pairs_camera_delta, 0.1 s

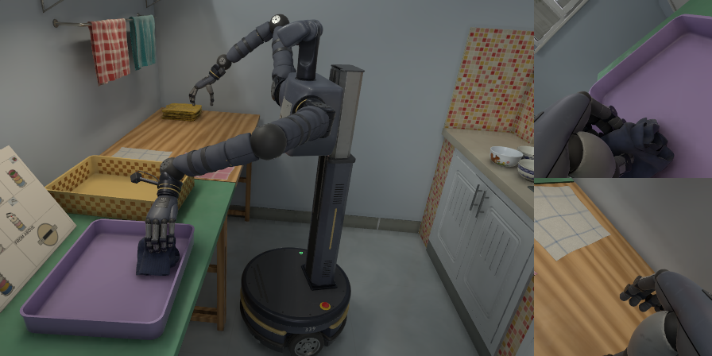R -315 -370 1848, -5 90 43, -98 4 -20, 72, tips 15 6 126, 21 92 126, 4 93 125, -12 92 122, -28 95 107. L -302 185 1016, -6 98 16, 2 -16 99, 11, tips 12 -37 123, 21 -63 126, 4 -64 125, -13 -61 122, -27 -60 109. Base. Camera 679, 5 -90 -43

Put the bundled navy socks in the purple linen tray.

R: position x=+0 y=+0 z=+0 grip=-1 thumb thumb_x=+0 thumb_y=-2 thumb_z=-2 index index_x=+0 index_y=-3 index_z=-1 middle middle_x=+0 middle_y=-5 middle_z=+0 ring ring_x=+0 ring_y=-4 ring_z=+0 little little_x=+1 little_y=-5 little_z=+2 | L: position x=+0 y=+3 z=+32 rotation rx=-6.8 ry=-0.7 rz=+0.0 grip=-11 thumb thumb_x=+6 thumb_y=-17 thumb_z=-6 index index_x=-1 index_y=+10 index_z=-3 middle middle_x=+1 middle_y=+6 middle_z=-2 ring ring_x=+1 ring_y=+2 ring_z=-1 little little_x=+0 little_y=+0 little_z=+0 | base forward=+0 left=+0 turn_left=+0.0
